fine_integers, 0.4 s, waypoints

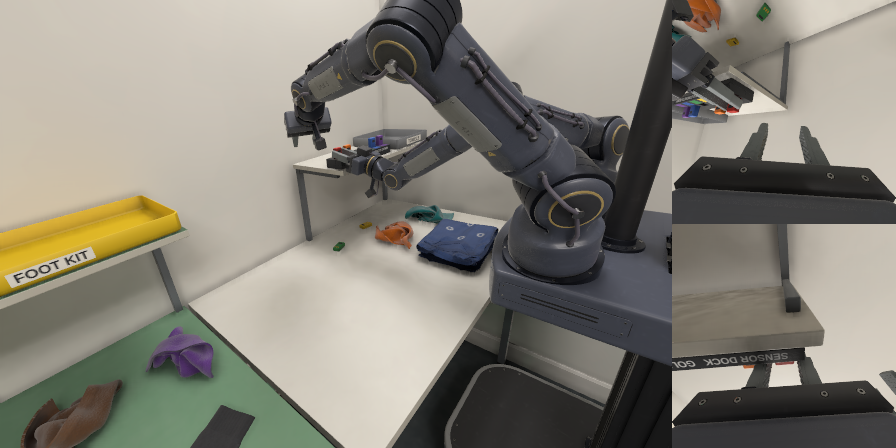R 675 49 367, 97 0 22, 0 100 -1, 34. L 666 199 434, 69 -44 -58, 53 85 0, 45. Base. Camera -5 784 563, 65 -65 -41, -73 -67 -9
67503,4915,36694,-67,13439,-23,3374,66573,19873,43367,6098,21156,-3164,4474,0,0,0

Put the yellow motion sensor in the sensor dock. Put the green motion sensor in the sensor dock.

66898,4953,36795,-60,13431,-19,3374,66572,19871,43365,6099,21157,-3164,4475,-1,-1,0
